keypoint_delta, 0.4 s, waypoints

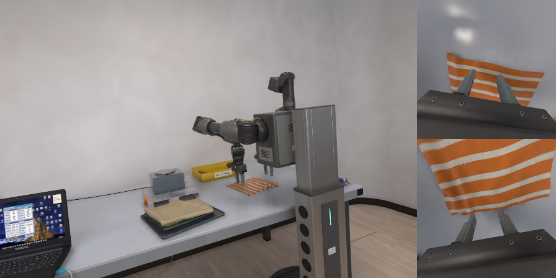R 370 481 1650, 0 100 0, -44 0 90, 48. L 155 483 1533, 0 100 0, -45 0 89, 48. Base. Camera 545, -1 12 99, 99 11 0

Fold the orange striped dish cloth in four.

R487507529501500501498500500 L488505522498499499500499500 B500500500
